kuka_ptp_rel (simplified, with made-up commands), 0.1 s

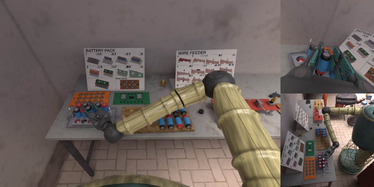R joints 89 1 62 117 -23 63 108, 531 394 109, 53 84 -6, 84 -52 12, 31. Torso joints 626. Base. Camera 131 17 660, 71 16 -69, 21 -98 0

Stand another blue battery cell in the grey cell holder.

PTP_REL {A1 -0.17, A2 -0.03, A3 -0.11, A4 -0.12, A5 -0.17, A6 -0.03, A7 0.04}
GRIP(19.9)
